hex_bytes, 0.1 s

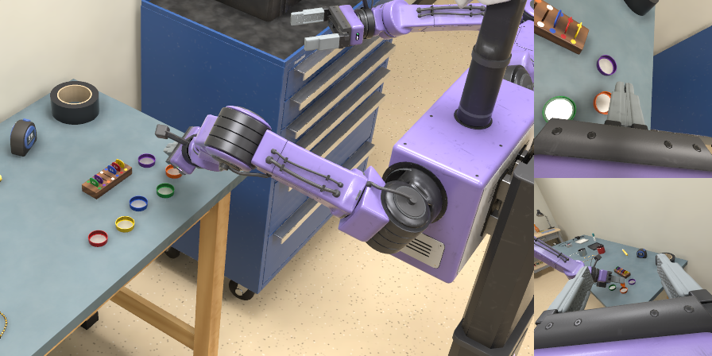R 164 983 1681, -96 7 -26, -26 0 97, 94. L -104 1238 1555, -44 59 68, 48 -49 73, 1. Camera 1305, 6 64 77, 100 -9 0

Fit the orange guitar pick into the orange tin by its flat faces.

800800800800800800000800800800800800800FFF
